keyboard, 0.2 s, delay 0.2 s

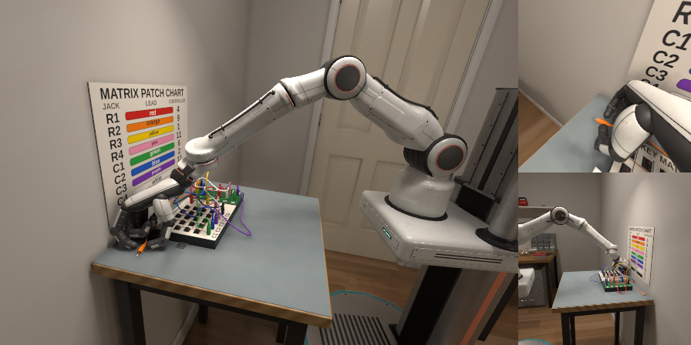R -260 415 494, 4 91 -42, -100 1 -9, 6, tips 25 47 154, 25 87 156, 9 62 106, -14 57 94, -31 56 85. Base. Camera 413, 3 34 94, 100 -9 0

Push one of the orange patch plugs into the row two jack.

> x6 thumb -1 6 1 index 0 -4 1
